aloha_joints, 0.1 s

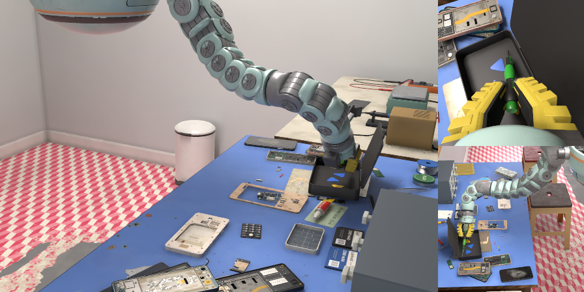R joints -3 13 13 12 60 -31 85, 665 46 63, 10 65 -76, 99 -14 1, 7. Torso joints 635. Camera 824 -1044 472, -38 86 -33, 91 41 3
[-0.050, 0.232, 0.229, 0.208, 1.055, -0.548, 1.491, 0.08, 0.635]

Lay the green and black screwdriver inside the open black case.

[-0.046, 0.243, 0.225, 0.173, 1.022, -0.531, 1.391, 0.01, 0.635]
